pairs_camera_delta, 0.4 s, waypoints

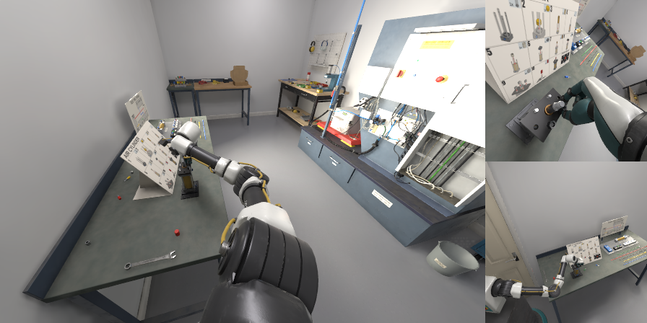R -273 -3 813, -2 81 58, -47 -52 71, 0, tips 7 37 124, 24 52 125, 7 45 70, -10 42 62, -21 40 56. Base. Head -74 35. Camera 1510, 1 -82 -58

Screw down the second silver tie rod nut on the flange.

position x=+0 y=+0 z=+0 thumb thumb_x=+12 thumb_y=+10 thumb_z=-4 index index_x=-4 index_y=-8 index_z=-4 middle middle_x=+0 middle_y=+0 middle_z=-1 ring ring_x=+0 ring_y=+0 ring_z=+0 little little_x=+0 little_y=+0 little_z=+0 | base forward=+0 left=+0 turn_left=+0.0 | head pan=+0.1 tilt=+0.0
